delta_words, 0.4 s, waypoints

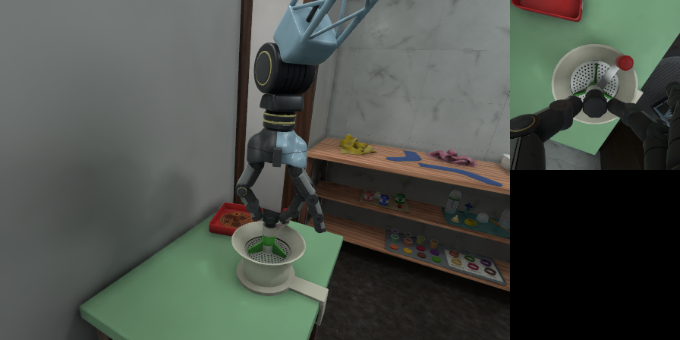R 51 261 488, 1 100 0, 100 -1 -7, 33, tips 0 -29 175, 30 100 174, 0 27 178, -30 96 176. Base. Camera 1216, 2 33 94, 100 -6 0

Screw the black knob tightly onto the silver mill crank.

R right 0 ccw 29 open 11t500495500i500523484m500506500r500526483 B500500500
